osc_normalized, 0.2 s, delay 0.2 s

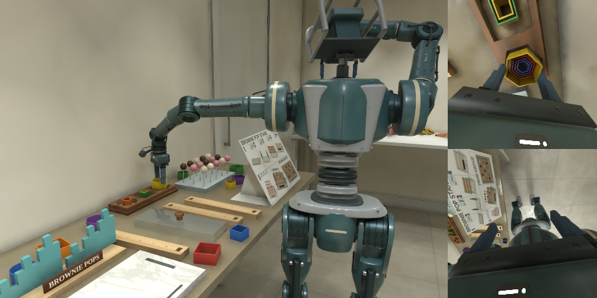R 288 2 501, 0 0 -100, 0 -100 0, 110. L 178 758 66, -1 0 -100, 69 73 0, 66. Base. Camera -1171 66 527, 94 27 -21, 27 -96 -2

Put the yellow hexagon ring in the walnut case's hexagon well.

[0.000, 0.000, 0.000, 0.000, 0.000, 0.000, -1.00, 0.003, -0.002, -0.025, 0.000, 0.000, 0.000, -0.13, 0.000, 0.000, 0.000]
